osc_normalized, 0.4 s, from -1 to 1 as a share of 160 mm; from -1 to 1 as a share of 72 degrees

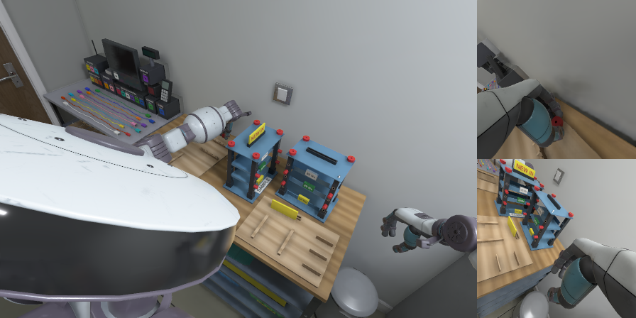R 732 -244 196, 1 0 -100, 67 74 1, 31, tips 22 32 153, 33 84 154, 9 83 154. L 841 671 28, 0 0 -100, -26 -97 0, 19, tips 21 -37 153, 34 -75 154, 9 -78 154. Base. Camera 68 -180 890, 54 51 -67, 72 -69 5

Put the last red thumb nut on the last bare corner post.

[0.000, 0.000, 0.000, 0.000, 0.000, 0.000, 0.48, 0.000, 0.000, 0.000, 0.000, 0.000, 0.000, 0.000, 0.000, 0.000, 0.001, 0.004, 0.094, 0.000, 0.000, 0.000, 0.93, -0.006, 0.025, 0.010, 0.003, -0.005, 0.007, -0.003, -0.009, 0.010, 0.000, 0.000, 0.000]
